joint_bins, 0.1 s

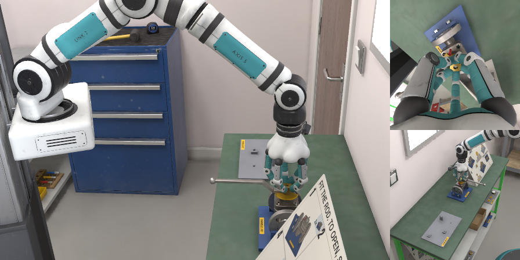R joints 27 49 80 0 51 78, 621 -289 995, 0 0 -100, -26 -96 0, 18, tips 0 -17 145, 9 -16 144, 15 10 145, -7 13 144, -15 2 144. Torso joints 802. Camera 198 -1186 1640, 19 88 -44, 97 -24 -5

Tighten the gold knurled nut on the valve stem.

128 128 128 128 128 128 29 128 128 128 128 128 128 128 129 128 128 129 128 127 128 128 128
